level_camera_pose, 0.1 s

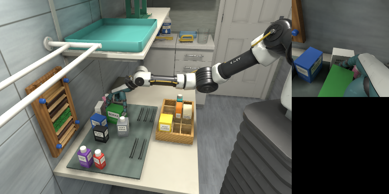R -170 597 842, -18 91 -37, -91 0 42, 94, tips 16 -7 124, 24 100 126, 7 103 125, -10 40 66, -22 39 59. Base. Camera 696, -1 54 84, 100 2 0
R458649461482591463409500542094t500500500i500500500m500500500r500500500l500500500 B500500500

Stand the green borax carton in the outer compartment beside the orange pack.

R458650461483591463409500542077t499504501i500502499m500495500r500500499
